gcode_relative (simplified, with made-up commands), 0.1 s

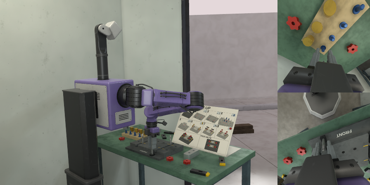R 309 -106 72, -1 0 -100, 19 98 0, 24. L 491 357 70, -1 0 -100, -89 -46 0, 28. Base. Camera -788 -1186 613, 67 73 -13, 73 -68 -4

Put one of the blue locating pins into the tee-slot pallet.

T1 G91 G1 X-0.1 Y0.0 Z0.0 A-0.1 B-0.3 C0.1 S0.2
